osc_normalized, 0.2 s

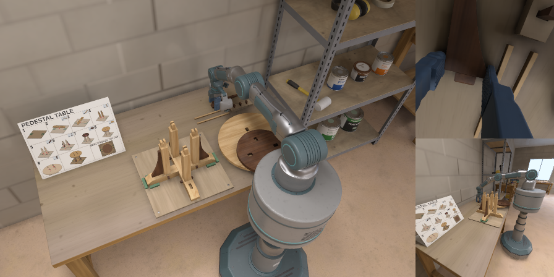R 744 -40 752, -7 -1 -100, -100 4 7, 57. Base. Camera -467 656 2247, 54 -29 -79, -44 -90 2

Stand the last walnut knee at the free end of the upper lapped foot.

[0.000, 0.003, -0.001, 0.003, 0.002, 0.000, -0.07, 0.000, 0.000, 0.000]
